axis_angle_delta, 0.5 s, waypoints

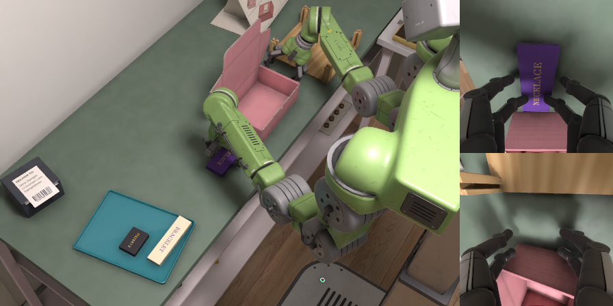R 561 -402 38, 34 15 -93, -94 -3 -35, 75, tips 19 -46 146, 18 46 146, -18 46 146, -18 -46 147. L 517 -36 27, 1 -18 -98, 100 1 0, 73, tips 19 45 146, 18 -44 146, -18 -21 145, -18 21 145. Base. Camera -34 810 1365, 33 -51 -80, -82 -57 3

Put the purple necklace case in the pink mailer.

right position: 0.0 0.0 0.0; gripper: 7.6; thumb: 0.0 0.0 0.0; index: 0.0 0.1 0.0; middle: 0.0 0.1 0.0; ring: 0.0 0.0 0.0
left position: -0.1 0.1 0.3; rotation: 0.92 0.39 -0.01 0.8; gripper: 7.6; thumb: 0.0 0.2 0.0; index: 0.0 -0.2 0.0; middle: 0.0 -0.2 -0.1; ring: 0.0 0.2 -0.1
base: 0.0 0.0 0.0
